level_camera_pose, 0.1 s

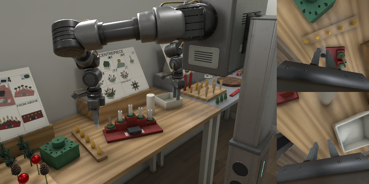R 218 540 1315, 0 100 0, -34 0 94, 32. L -201 507 967, 0 100 0, -5 0 100, 19. Base. Camera 1432, -1 36 93, 100 2 0
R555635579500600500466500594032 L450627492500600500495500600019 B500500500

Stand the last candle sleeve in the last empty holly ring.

L455622504500600500493500600000
